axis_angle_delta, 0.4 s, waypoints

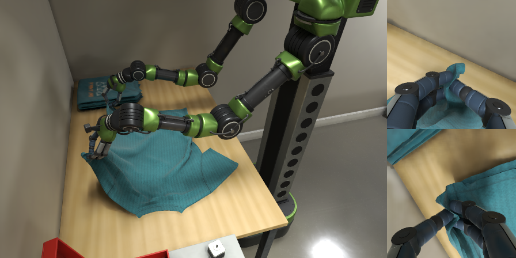R 779 -265 925, 46 4 -89, -85 31 -43, 0, tips 0 -5 144, 12 5 147, -12 4 145. L 846 199 1032, 59 5 -80, 29 -95 15, 0, tips 0 5 144, 12 -6 146, -12 -7 145. Base. Camera 706 952 1716, -23 -73 -64, -96 29 1

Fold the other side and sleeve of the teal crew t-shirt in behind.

right position: -0.9 0.0 -0.4; rotation: 0.99 -0.13 0.01 0.5; thumb: 0.0 3.0 -2.0; index: 0.0 -2.7 -1.7; middle: 0.0 -2.4 -1.4
left position: -2.2 -0.1 -1.6; rotation: 0.09 -1.00 0.00 2.2; thumb: 0.0 -2.9 -2.1; index: 0.0 2.7 -1.5; middle: 0.0 2.1 -1.1
base: 0.0 0.0 0.0
